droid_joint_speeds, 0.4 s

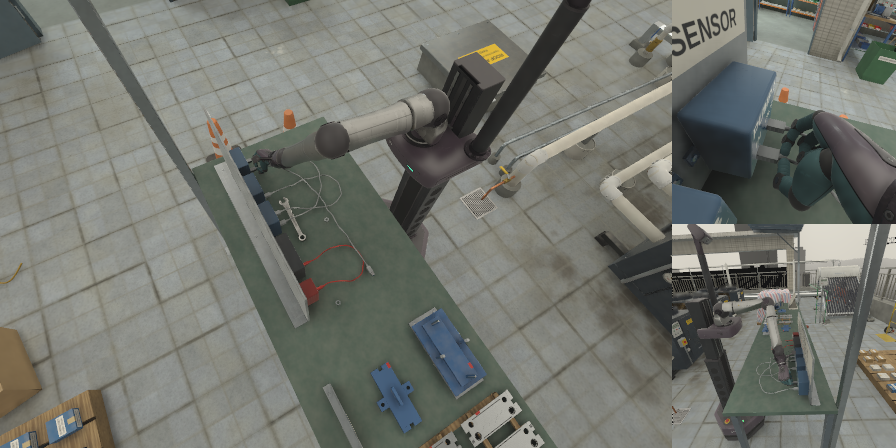R joints 1 84 -36 83 54 -8 53, 563 -340 38, 43 -8 -90, -13 -99 3, 0, tips 17 37 106, 21 54 108, 7 45 64, -10 42 56, -22 41 51. Torso joints 891. Base. Camera 732 508 1227, -25 -35 -90, -87 50 5

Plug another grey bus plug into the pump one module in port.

[0.09, -0.07, 0.12, 0.08, -0.12, -0.13, 0.00, 0.99, 0.000, 0.000, 0.000, 0.000, 0.000, 0.000, 0.000, 0.000, 0.000, 0.000, 0.000, 0.000, 0.000, 0.000, 0.000, 0.000, 0.002, 0.000, 0.006]
